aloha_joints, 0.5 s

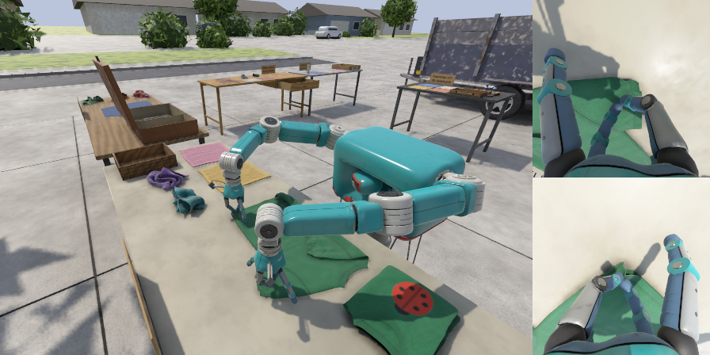R joints 99 47 -90 68 -75 81 32, 593 -227 32, 0 0 -100, -99 -13 0, 0, tips 0 -5 125, 75 0 122, 0 6 124, -75 0 122. L joints 103 25 -96 38 -67 84 49, 634 143 41, -1 0 -100, 95 30 -1, 0, tips 0 7 122, 88 0 115, 0 -7 123, -86 0 116. Torso joints 298. Base. Camera 861 562 640, -40 -78 -49, -89 46 -1
[1.801, 0.437, -1.674, 0.659, -1.165, 1.471, 0.847, 0.00, 0.000, 0.007, 0.122, 0.088, 0.000, 0.115, 0.000, -0.007, 0.123, -0.086, 0.000, 0.116, 1.720, 0.820, -1.576, 1.186, -1.304, 1.411, 0.557, 0.00, 0.000, -0.005, 0.125, 0.075, 0.000, 0.122, 0.000, 0.006, 0.124, -0.075, 0.000, 0.122, 0.298, 0.000, 0.000, 0.000]

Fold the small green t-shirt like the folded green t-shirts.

[1.786, 0.402, -1.674, 0.601, -1.167, 1.472, 0.823, 0.29, 0.000, 0.025, 0.123, 0.096, 0.000, 0.109, 0.000, -0.025, 0.123, -0.096, 0.000, 0.109, 1.719, 0.819, -1.576, 1.186, -1.305, 1.411, 0.557, 0.00, 0.000, 0.031, 0.089, 0.076, 0.000, 0.121, 0.000, -0.038, 0.070, -0.075, 0.000, 0.122, 0.298, 0.000, 0.000, 0.000]
